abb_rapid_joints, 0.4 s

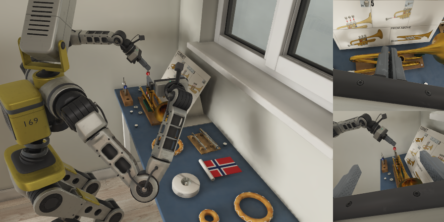R joints 19 47 18 123 -66 67 -29, 397 -206 348, 42 91 -7, 91 -42 2, 110. L joints 104 48 -97 97 -89 51 13, 574 141 235, 53 -42 -74, -62 -78 0, 4. Torso joints 329. Base. Camera -200 -924 763, 56 65 -52, 77 -64 2
T_ROB_R: MoveAbsJ [19.0,47.4,17.7,122.9,-65.8,67.1,-28.9], vmax, fine, tool0;
T_ROB_R: g_MoveTo 110.0;
T_ROB_L: MoveAbsJ [104.1,48.0,-97.0,96.6,-88.6,50.5,12.6], vmax, fine, tool0;
T_ROB_L: g_MoveTo 3.5;
Set_torso [329.5];
Set_base [0.0,0.0,0.0];

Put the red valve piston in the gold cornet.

T_ROB_L: MoveAbsJ [100.8,48.4,-98.3,97.6,-92.2,47.1,13.9], vmax, fine, tool0;
T_ROB_L: g_MoveTo 0.3;
